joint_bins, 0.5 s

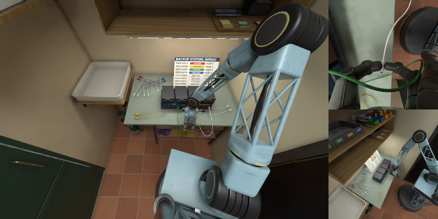R joints 2 42 25 130 -56 20 -120, 513 164 42, 0 0 -100, -98 -19 0, 2, tips 0 -15 157, 30 106 171, 0 11 160, -30 103 173. Torso joints 597. Base. Camera 8 223 896, 53 16 -83, 28 -96 0

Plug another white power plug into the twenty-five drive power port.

128 128 128 128 128 128 128 0 128 128 128 128 138 120 128 128 128 128 129 128 128 128 128 128
